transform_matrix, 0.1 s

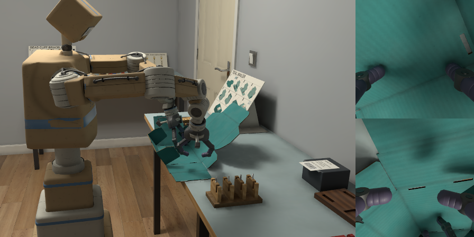R 485 -173 52, 8 36 -93, -96 28 3, 47, tips 0 -32 130, 0 32 131. L 488 35 18, 28 -19 -94, 55 84 -1, 71, tips 0 44 146, 0 -43 146. Base. Camera 82 -1463 589, 24 93 -27, 97 -24 2
right matrix: -0.273 -0.958 0.081 0.485 -0.889 0.284 0.359 -0.173 -0.367 0.026 -0.930 0.052; gripper: 0.047; thumb: 0.000 -0.032 0.130; index: 0.000 0.032 0.131
left matrix: -0.791 0.546 0.276 0.488 0.512 0.838 -0.189 0.035 -0.334 -0.008 -0.942 0.018; gripper: 0.071; thumb: 0.000 0.044 0.146; index: 0.000 -0.043 0.146
base: 0.000 0.000 0.000

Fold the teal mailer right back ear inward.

right matrix: -0.531 -0.836 0.137 0.528 -0.766 0.543 0.343 -0.191 -0.361 0.078 -0.929 0.045; thumb: 0.000 -0.033 0.131
left matrix: -0.793 0.543 0.276 0.488 0.513 0.839 -0.179 0.036 -0.329 0.000 -0.944 0.012; gripper: 0.079; thumb: 0.000 0.046 0.146; index: 0.000 -0.047 0.148
